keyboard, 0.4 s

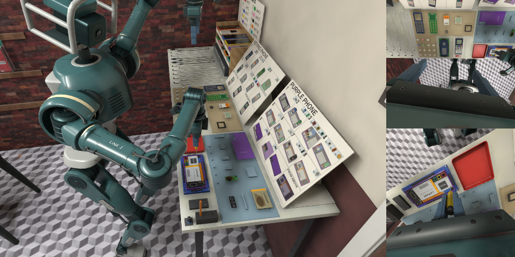R -2 674 706, 0 100 0, 12 0 99, 13. L 3 375 1028, 0 100 0, -11 0 -99, 110. Base. Camera 776, -1 65 76, 100 2 0

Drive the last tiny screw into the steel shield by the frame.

R> d1 f8 x13
